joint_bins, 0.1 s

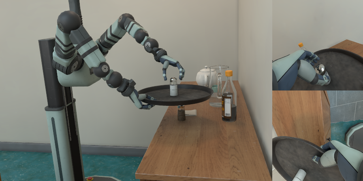R joints 149 38 -16 124 -22 6 109, 510 -278 942, 84 53 -10, -7 -9 -99, 0, tips 13 37 102, 17 47 105, 3 47 105, -11 47 102. L joints 130 -16 48 74 28 -3 26, 583 -185 1025, 8 -50 -86, -100 -4 -6, 54, tips 12 -6 104, 18 -72 105, 3 -73 105, -11 -73 102. Torso joints 691. Camera 772 -1502 1295, -26 94 -23, 97 25 -8

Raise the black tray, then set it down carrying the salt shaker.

128 128 128 128 128 128 128 1 128 128 128 128 128 128 128 128 128 128 128 128 134 130 130 130 131 123 129 172 128 128 128 128 128 128 128 128 128 128 128 128 128
